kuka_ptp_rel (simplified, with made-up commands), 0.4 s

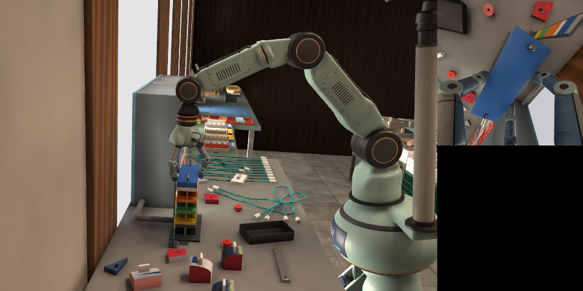R joints -6 29 80 0 62 5, 548 56 178, -1 1 -100, 100 1 -1, 77, tips 0 -48 147, 39 23 147, -39 23 147. Torso joints 245. Base. Camera 468 1254 577, -1 -97 -25, -100 0 7

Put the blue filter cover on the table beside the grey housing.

PTP_REL {A1 0.00, A2 -0.22, A3 -0.21, A4 0.00, A5 0.42, A6 0.00}
GRIP(57.0)
SET_thumb({thumb_x 0.0, thumb_y 1.8, thumb_z -1.1})
SET_index({index_x -3.6, index_y -3.1, index_z -1.9})
SET_middle({middle_x 2.7, middle_y -2.2, middle_z -0.8})
